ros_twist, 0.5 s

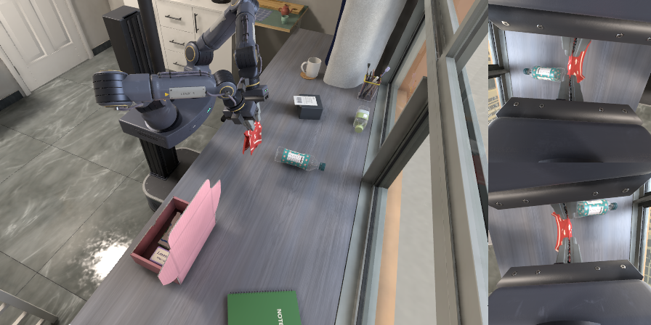R 496 -172 231, 31 32 -89, 94 0 33, 2. L 496 -113 230, 33 -20 -92, -94 -1 -34, 2. Base. Camera 759 -885 891, -24 62 -75, 91 40 4

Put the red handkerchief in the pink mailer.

right_twist: {linear: {x: 0.000, y: 0.003, z: 0.000}, angular: {x: -0.01, y: 0.00, z: 0.00}}
right_gripper: {position: 0.001}
left_twist: {linear: {x: 0.001, y: 0.003, z: 0.000}, angular: {x: 0.00, y: 0.00, z: 0.00}}
left_gripper: {position: 0.001}
cmd_vel: {linear: {x: -0.009, y: -0.037}, angular: {z: 0.000}}
